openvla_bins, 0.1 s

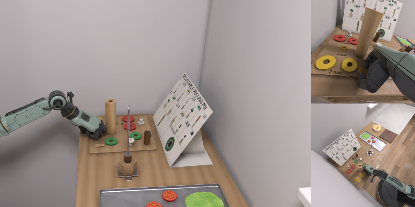R -292 150 1490, -1 70 71, 98 13 -12, 11, tips 22 34 129, 24 75 131, 8 53 89, -14 48 79. Camera 1643, 6 -89 -46

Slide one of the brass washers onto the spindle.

128 128 128 128 128 128 0 128 128 128 128 128 128 128 128 127 128 128 128
